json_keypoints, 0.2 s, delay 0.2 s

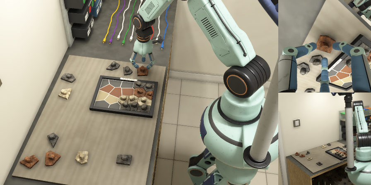R 396 -300 65, 0 0 -100, -6 100 0, 44, tips 0 -30 146, 26 15 146, -26 15 147. Base. Camera 222 876 1145, 11 -67 -73, -99 -17 1
{"arm": {"points": [396.5, -300.3, 185.5, 398.4, -332.5, 65.5, 394.3, -268.3, 65.5], "thumb": [0.0, -30.2, 146.3], "index": [26.1, 15.0, 146.2], "middle": [-26.1, 15.3, 146.7]}, "base": [0.0, 0.0, 0.000]}

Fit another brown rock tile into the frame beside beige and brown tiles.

{"arm": {"points": [397.0, -300.2, 169.3, 398.6, -327.8, 49.3, 395.2, -272.9, 49.2], "thumb": [0.0, -26.2, 146.3], "index": [22.1, 13.0, 146.2], "middle": [-22.1, 12.3, 146.7]}, "base": [-0.1, 0.1, 0.000]}
